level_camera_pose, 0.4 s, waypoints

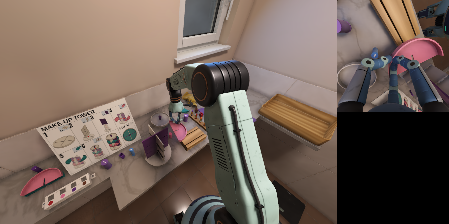R 60 553 477, 12 96 -25, -50 -16 -85, 0, tips 0 -10 146, 4 3 146, -2 4 144. Base. Head -14 44. Camera 685, 0 70 72, 100 0 0
R515638369512596475450484415000t500500500i500500500m500500500 B500500500 E500500

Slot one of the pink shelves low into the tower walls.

R507649364518596479472484405030t500525484i470483472m525483476
